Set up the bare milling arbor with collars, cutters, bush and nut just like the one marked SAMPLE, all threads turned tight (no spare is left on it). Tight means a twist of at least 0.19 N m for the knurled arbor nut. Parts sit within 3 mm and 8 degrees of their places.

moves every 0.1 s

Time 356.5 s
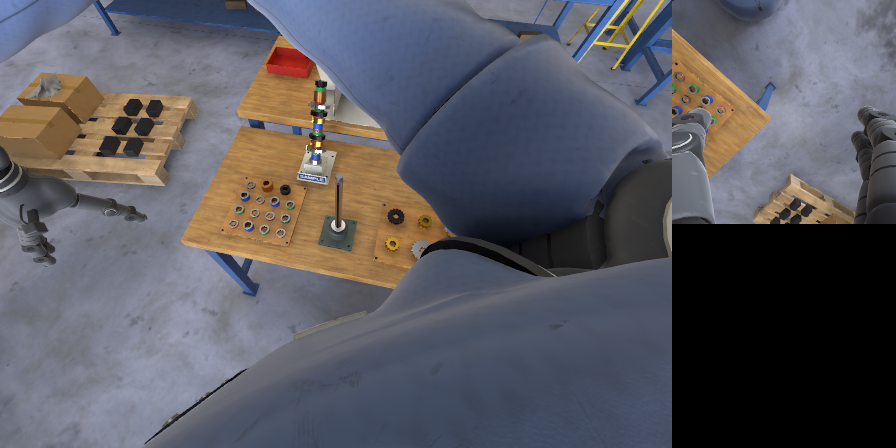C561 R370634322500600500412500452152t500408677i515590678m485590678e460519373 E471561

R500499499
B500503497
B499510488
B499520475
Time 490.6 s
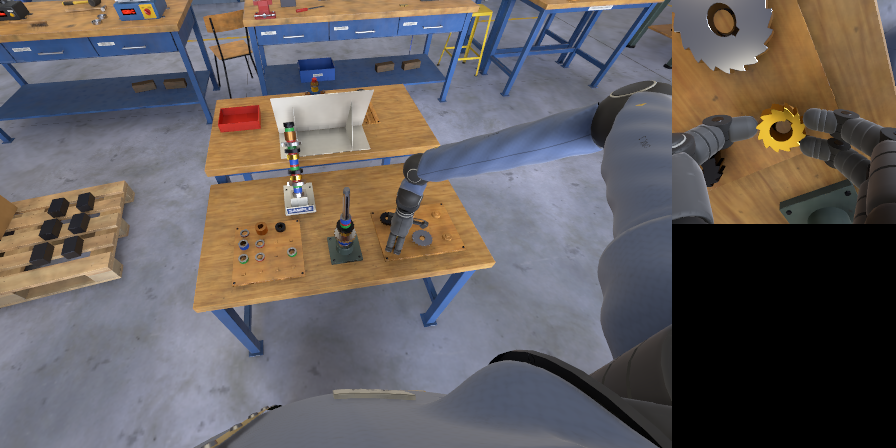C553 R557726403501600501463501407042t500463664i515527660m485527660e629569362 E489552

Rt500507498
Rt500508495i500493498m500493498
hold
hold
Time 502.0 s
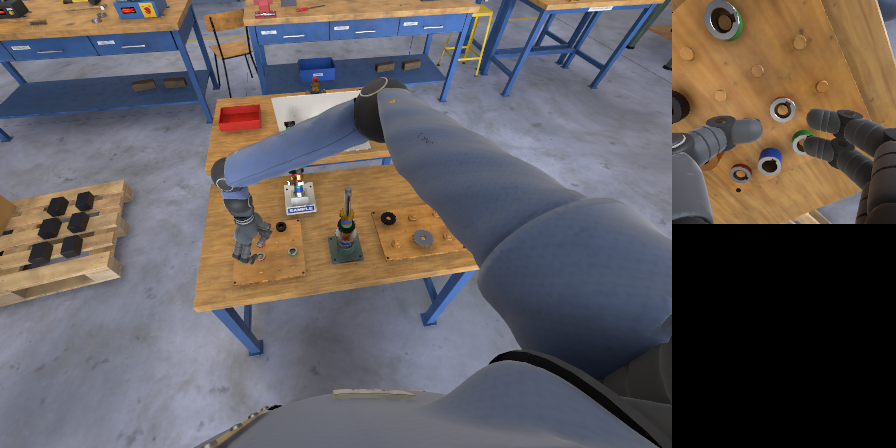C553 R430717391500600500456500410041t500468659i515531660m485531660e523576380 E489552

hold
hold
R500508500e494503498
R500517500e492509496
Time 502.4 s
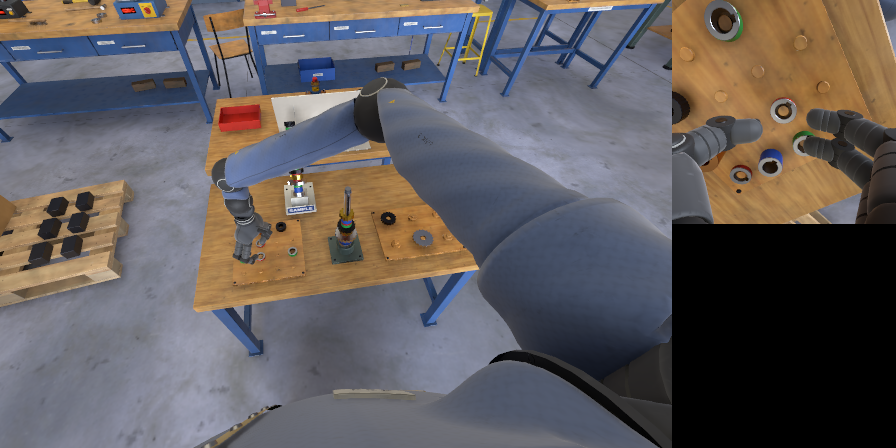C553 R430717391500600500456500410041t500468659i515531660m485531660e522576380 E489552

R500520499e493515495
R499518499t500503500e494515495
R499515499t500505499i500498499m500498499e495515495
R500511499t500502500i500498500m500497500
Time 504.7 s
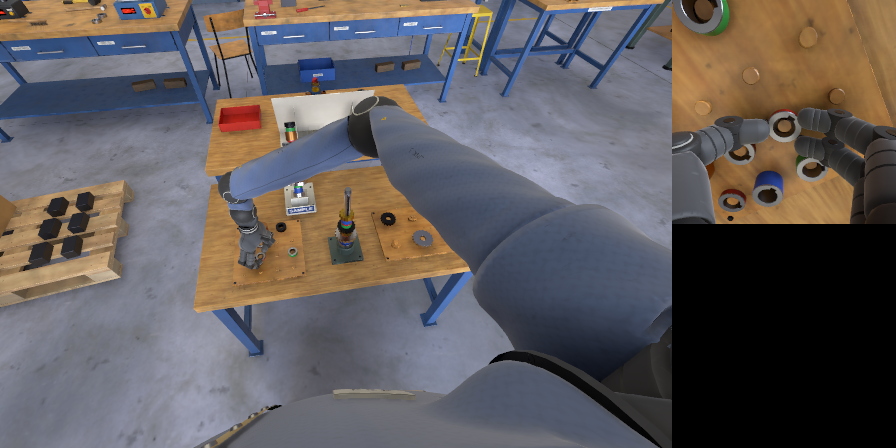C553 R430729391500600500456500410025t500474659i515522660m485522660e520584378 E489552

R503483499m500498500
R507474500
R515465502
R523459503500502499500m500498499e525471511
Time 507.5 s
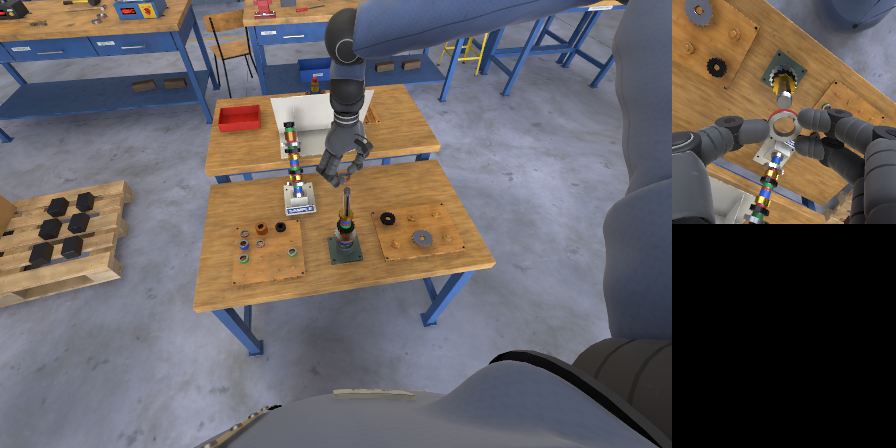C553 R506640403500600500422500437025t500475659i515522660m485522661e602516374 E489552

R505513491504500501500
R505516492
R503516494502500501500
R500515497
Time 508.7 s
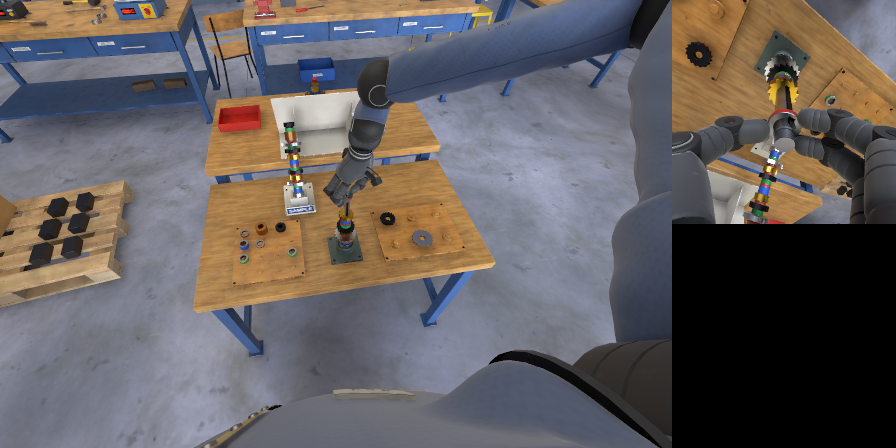C553 R508657401484598514422496437025t500475659i515522660m485522661e619530369 E489552

R501499497510500516500
R500500497509500516500
R500499497508500514500e541523473
R499499497506500510500i500498500m500499500
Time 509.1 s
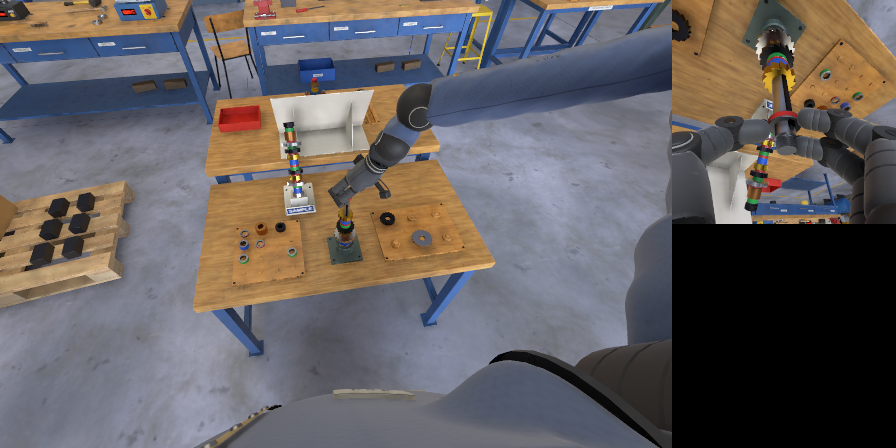C553 R508657401465590526424489436024t500475659i515522660m485520659e638540358 E489552

R498499498504500506500
R498500499500500500500
R497503499497500496500
R497515499497500496500
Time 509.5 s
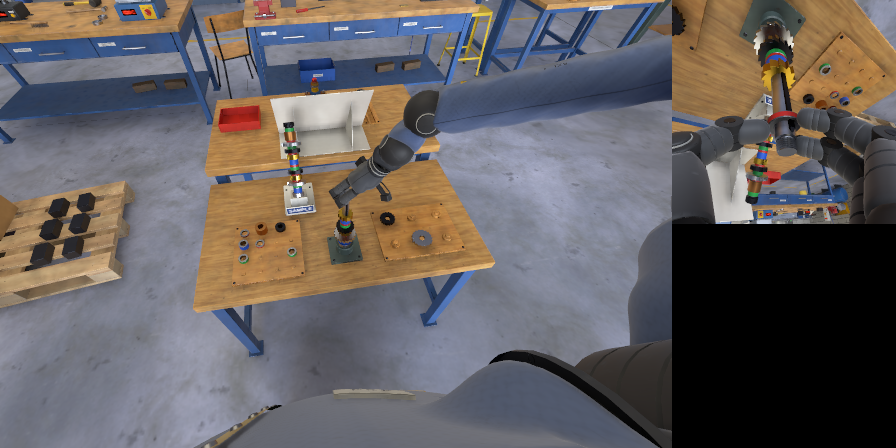C553 R508657401461588529424488436024t500475659i515522661m485520660e638541358 E489552

R498527499498500497500
R499533499e492516507
R499531498
R499522498
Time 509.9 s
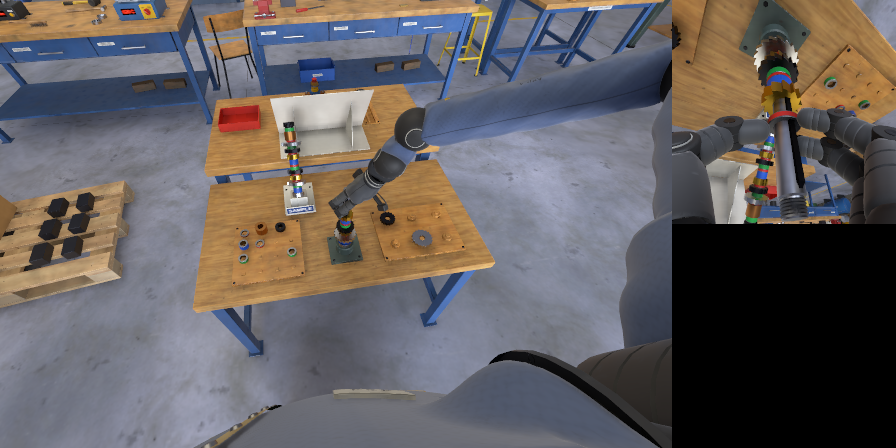C553 R508670401465590526424489436024t500475659i515522661m485520660e635546361 E489552

R499514498
R499506498
R498501498
hold
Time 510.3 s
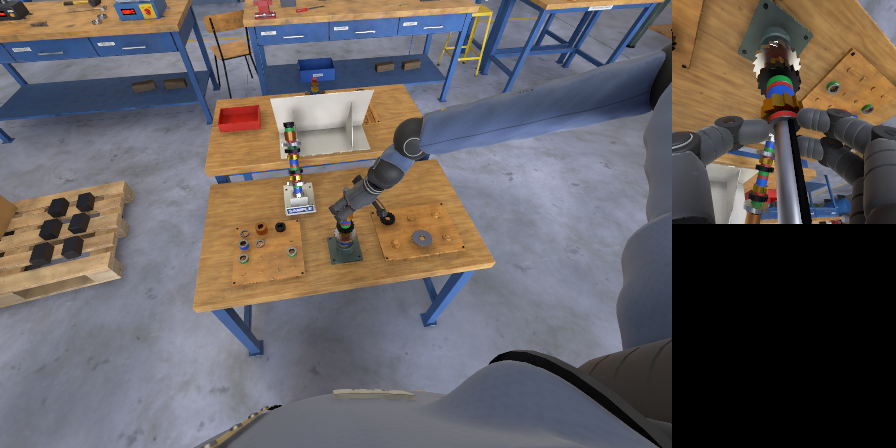C553 R508675401465590527424489436024t500475659i515522661m485520660e634549361 E489552

hold
Rt500502499i500499499m500499499
Rt500500501i500499500m500499500
Rt500498500i500502500m500502500
Rt500497500i500504500m500503500
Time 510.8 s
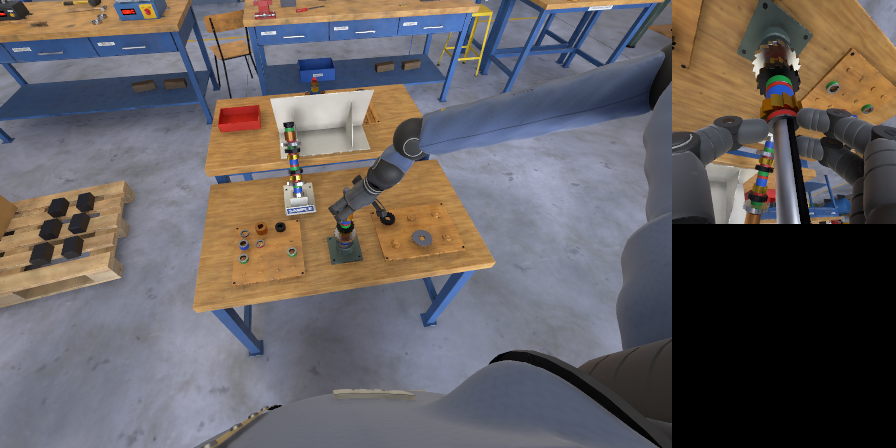C553 R508675401465590527424489436026t500473659i515522661m485521660e634549361 E489552

R499499499t500496499i500505500m500505500
Ri500506500m500506500
hold
hold
Rt500501500i500500499
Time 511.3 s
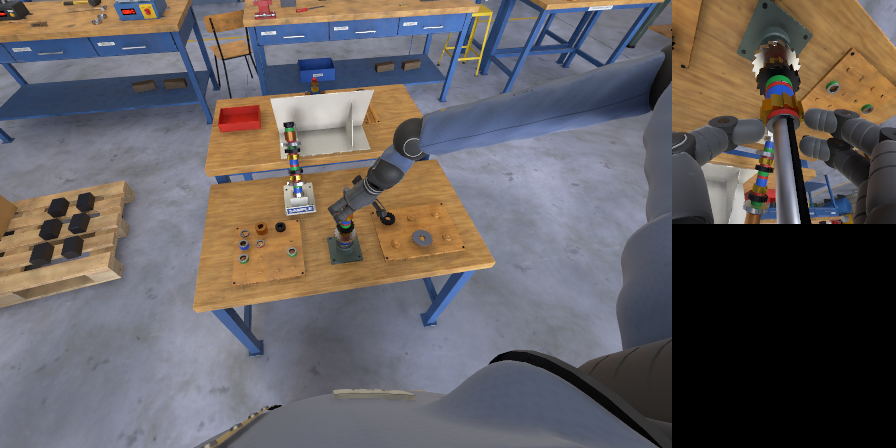C553 R508675401465590527424489436035t500470658i515528660m485527660e635549361 E489552

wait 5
R499498498
hold
hold
hold
R506496491t500497500i500503500m500504500
R515496483500500499500
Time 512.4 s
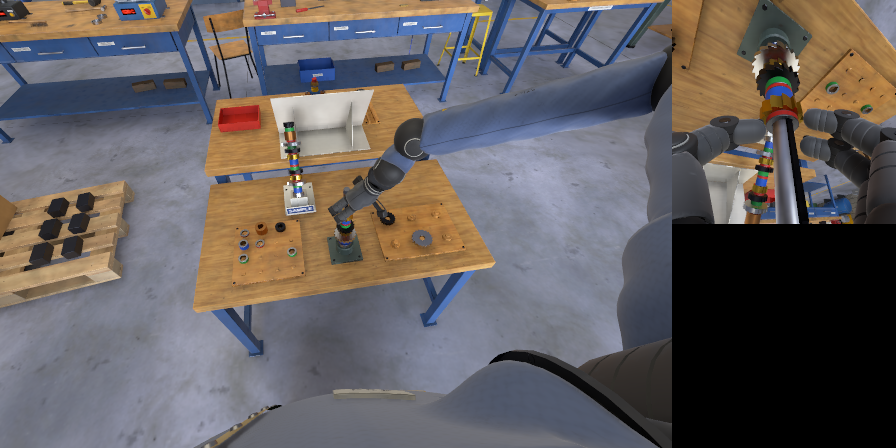C553 R509675399465590526424489436035t500470658i515528660m485528660e636549360 E489552

R526503479499500498500m500503500e522500484
R534512480497500497500t500497500i500503500m500503500e523500483
R537520495495501495500t500493506i500511511m500511511
R536526510494502493500t500488515i500516518m500515518
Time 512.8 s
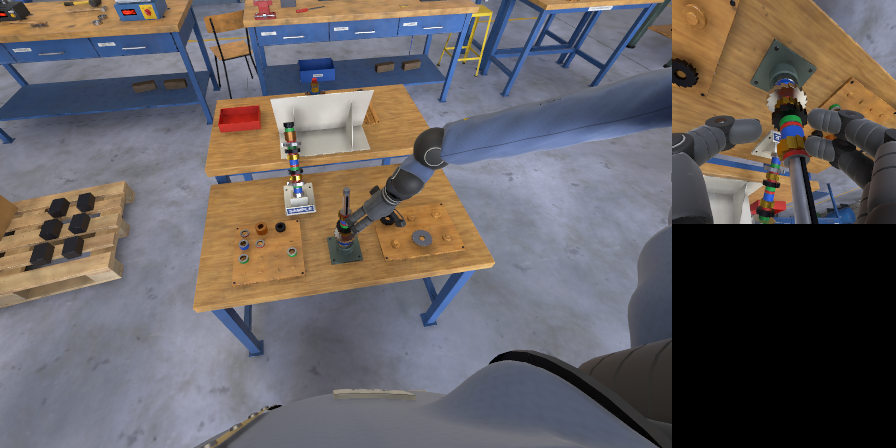C552 R523680393469592523423490437046t500466660i515534663m485535663e644550354 E489552

R532530522494502491500t500486517
R528529530494502490500
R525526534493502490500e476501519
R524525537493502490500e472502521
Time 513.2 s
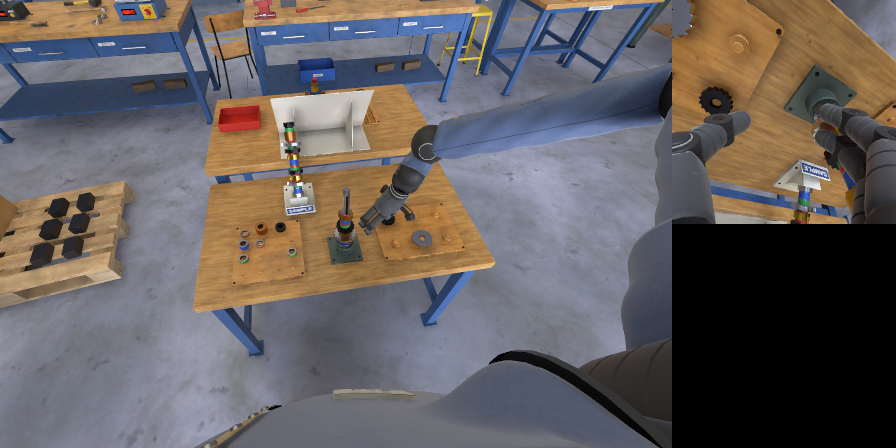C553 R537693405482597514420493440073t500452677i515547678m485547678e638551358 E489552

R522523538494502491500e468504522
R520523539494502491500
R518522540495502491500
R516520538495502492500e469523516
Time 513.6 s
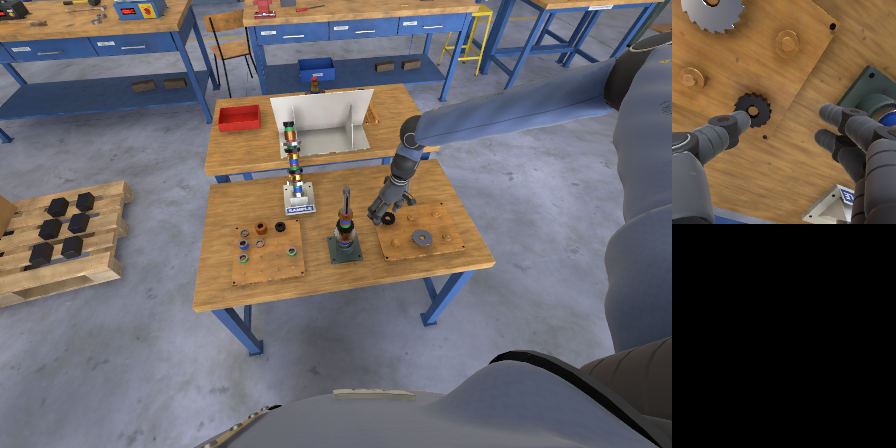C553 R547704422494600504418497443073t500452677i515547678m485547678e624553368 E489552

R512516529497502494500e477526511
R508511519499501496500e481515509
R504504509500500498500e489507505
hold
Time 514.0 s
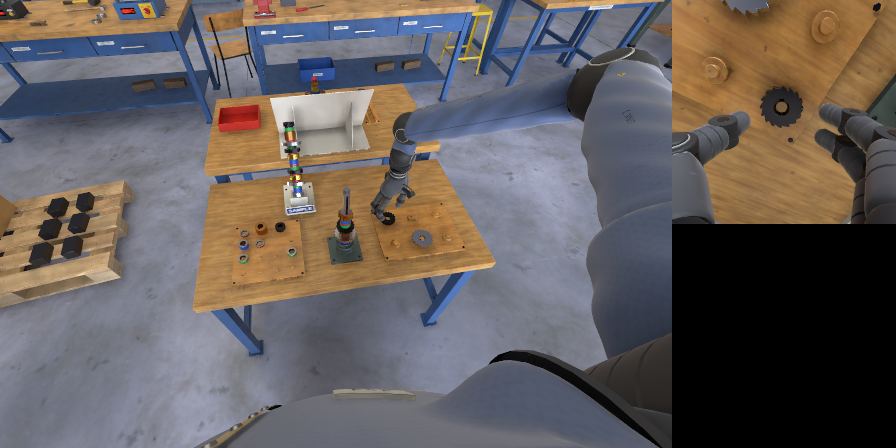C553 R552710431500600499417499444073t500452677i515547678m485546678e617560371 E489552

R499499499
hold
R499500499
R501507500
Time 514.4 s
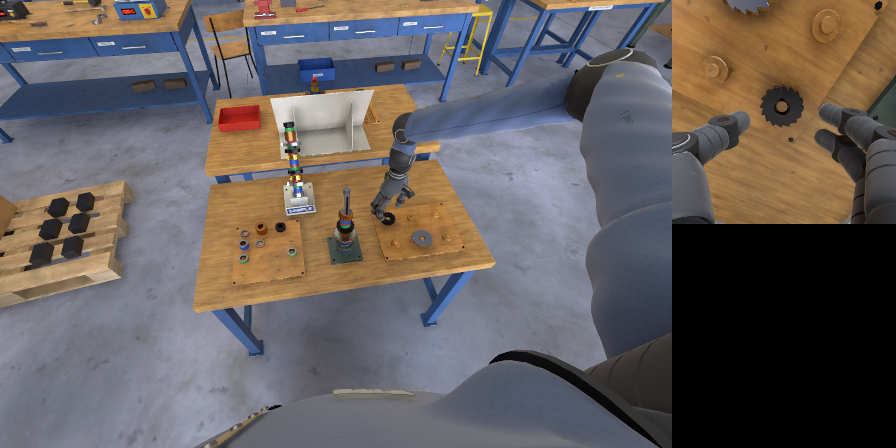C553 R552711432500600500417500444073t500452677i515547678m485546678e616561371 E489552

R501516500
R501519499
R500517499t500503496i500497496m500498496
R499515499t500503500i500497500m500497500
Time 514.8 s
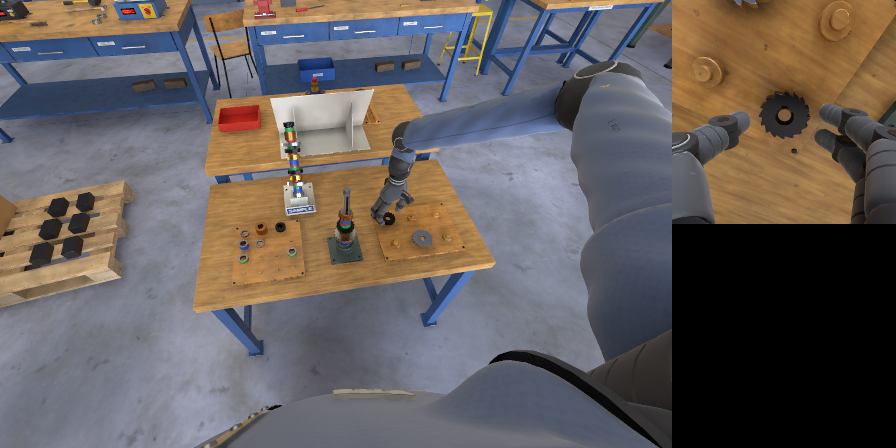C553 R553719432500600500417500444071t500453676i515546677m485546677e614566371 E489552

R498511499t500502497i500497496m500497496
R499508498t500502499i500499500m500499500
R500506498t500505499i500497499m500497499
R500503499t500503494i500496493m500497493
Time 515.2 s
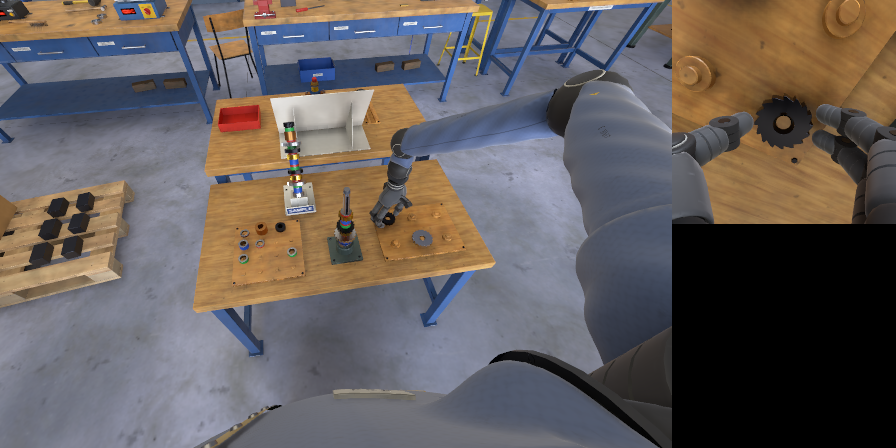C553 R553724432500600500417500444064t500456674i515543675m485543675e613569371 E489552

R500501499t500503493i500497493
Rt500501495i500498493m500498493
Rt500501502i500501503m500501503
Rt500506503i500497504m500497504
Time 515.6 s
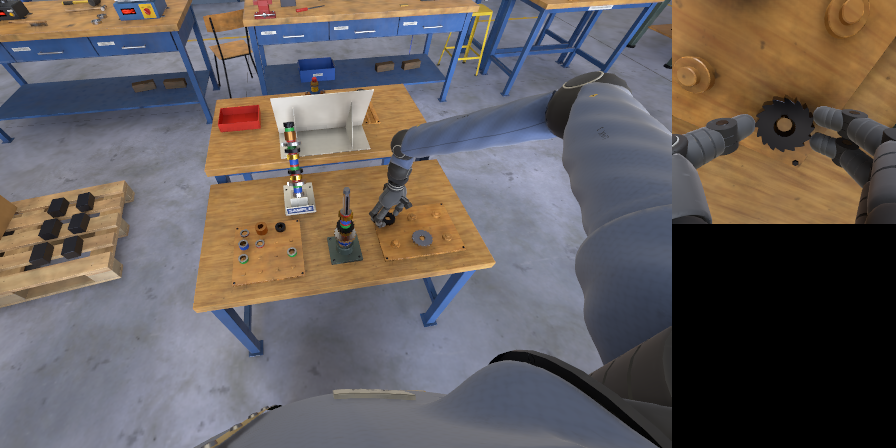C553 R553725432500600500417500444058t500458669i515539669m485539668e613570371 E489552

Rt500510501i500494503m500494503
Ri500493500m500493500
Rt500509496i500493497m500493497
Rt500509495
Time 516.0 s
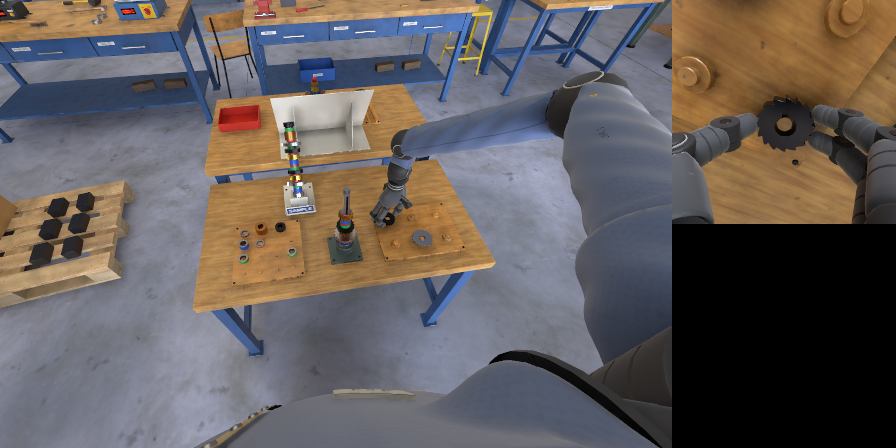C553 R553724432500600500417500444054t500461670i515538672m485538671e613570371 E489552

hold
hold
hold
Rt500508498
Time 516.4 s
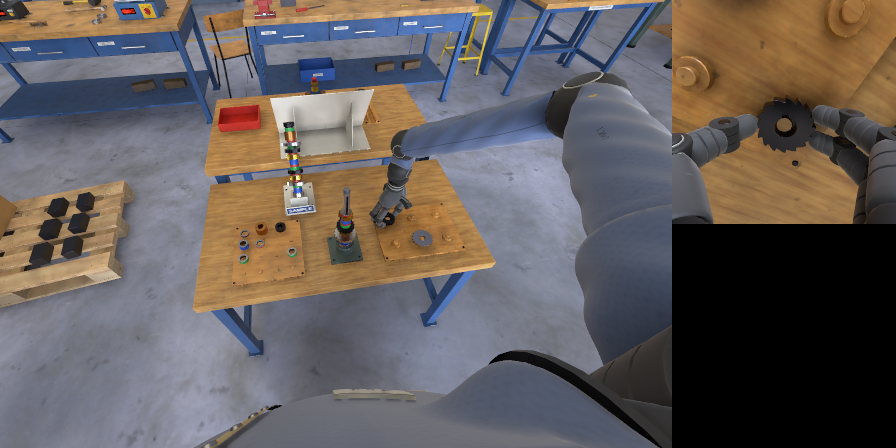C553 R553725432500600500417500444054t500462669i515538671m485538671e613570371 E489552

hold
R499496499
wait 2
R500498499
hold
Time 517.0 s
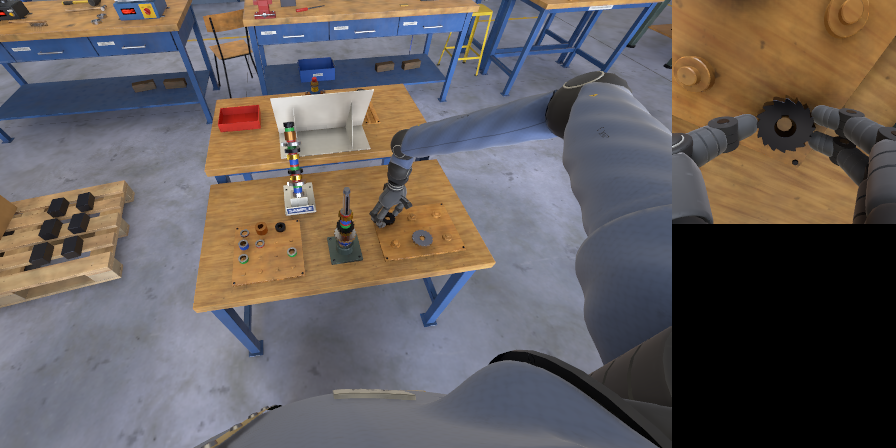C553 R553724432500600500417500444054t500461669i515538671m485538670e613570371 E489552

R499496499
R499488499e498494502
R499479499500501499500
R498467498500503500500
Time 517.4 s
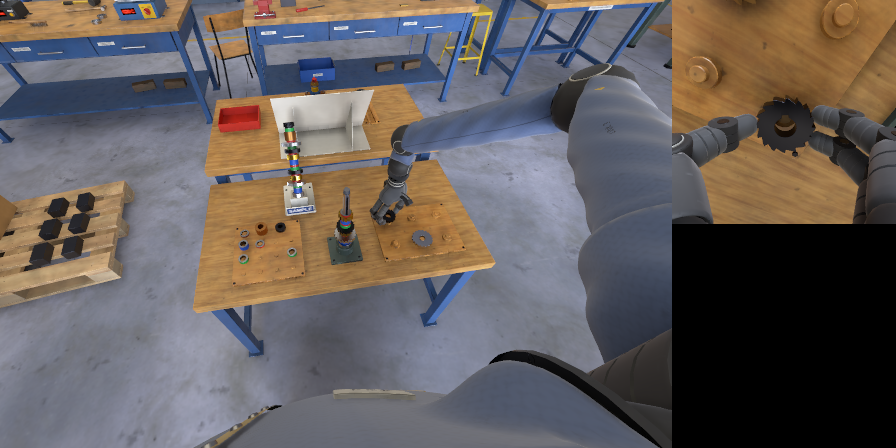C553 R553720432500600500417500445054t500461669i515538671m485538670e614567371 E489552

R495457496500504500500
R491449496500506500500e509476498
R487447495500507500500e505476500
R483446494499508500500e502475500
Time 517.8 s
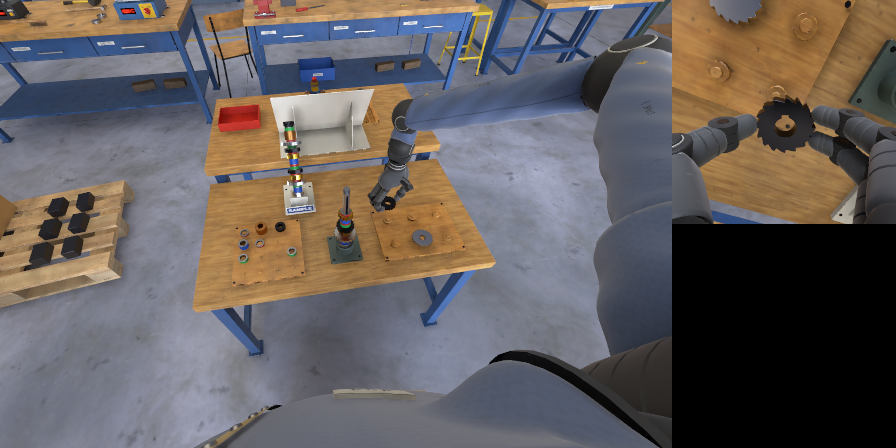C553 R549699431500600501412500452054t500461669i515538671m485538670e619555370 E489552

R480447492499509500500e499476502
R477449492499509499500
R476450492499509499500
R474449492499509500500
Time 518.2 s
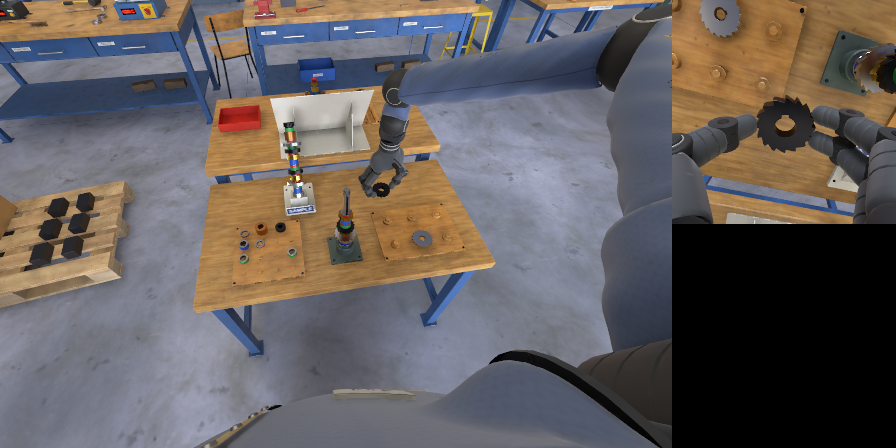C553 R540678428500600501406501465054t500461669i515538671m485538670e619546370 E489552

R473450491499509500500e490479504
R472450490499509500500e487479505
R471453487499509500500e484471505
R468456482499509500500e481465505
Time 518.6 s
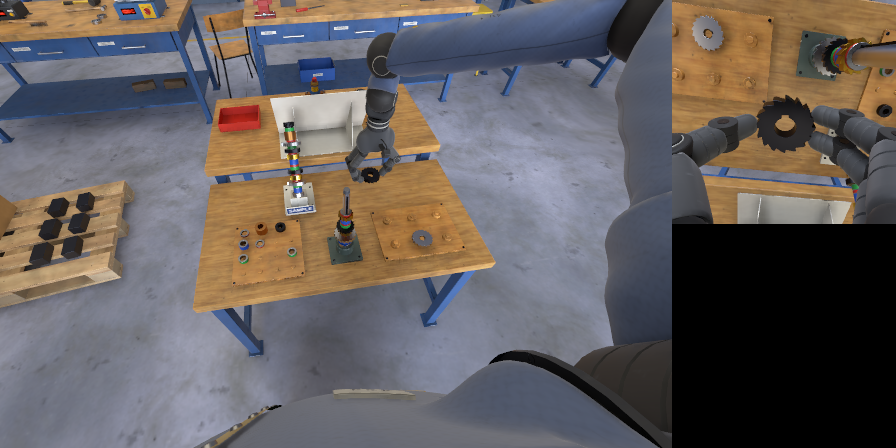C553 R528657424500600501402500478054t500461669i515538671m485538670e615534371 E489552

R466460477499508500500e479470505
R465465473499507500500e477468504
R466470472499507500500e477473504
R471477475499505500500t500509497i500493497m500493497e482485504
